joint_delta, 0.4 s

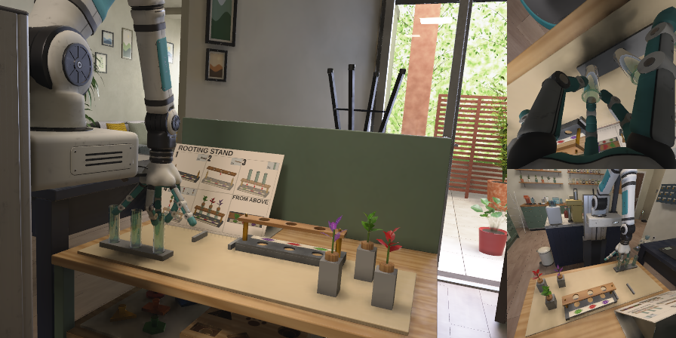R joints -15 34 128 0 18 0, 440 101 975, 0 0 -100, 97 25 0, 27, tips 0 -22 147, 109 -35 133, 12 17 147, -13 17 147, -112 -36 130. Torso joints 862. Base. Camera -370 -660 1282, 85 51 -15, 52 -85 6

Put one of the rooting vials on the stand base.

R500481507500513500482t500513492i497501503m493490493r508490493l506502505 B500500500
